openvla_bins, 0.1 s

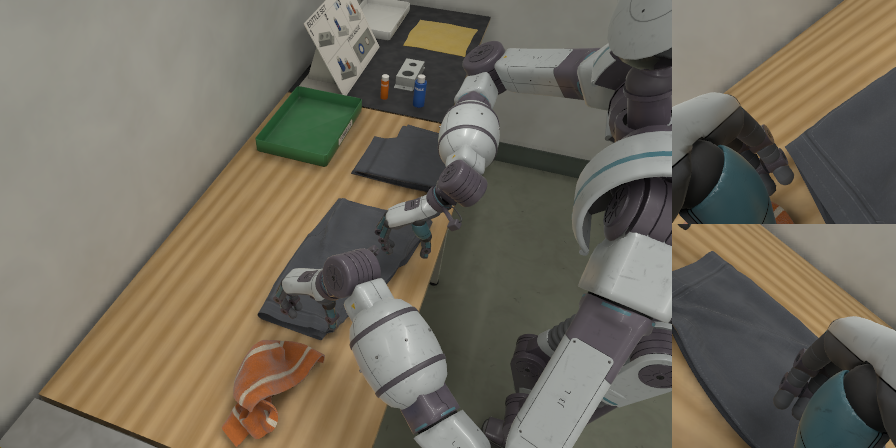R 163 61 1431, 0 71 70, -97 -18 18, 66, tips 21 0 153, 30 86 154, 6 86 154. L -64 196 1271, 0 71 71, 88 33 -33, 72, tips 21 6 153, 29 -87 155, 6 -86 155. Base. Camera 1136, 0 -71 -70

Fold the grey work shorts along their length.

123 130 124 127 123 123 120 128 131 128 128 128 128 128 128 128 124 127 128 128 134 134 133 128 125 128 128 128 128 128 128 128 128 128 128
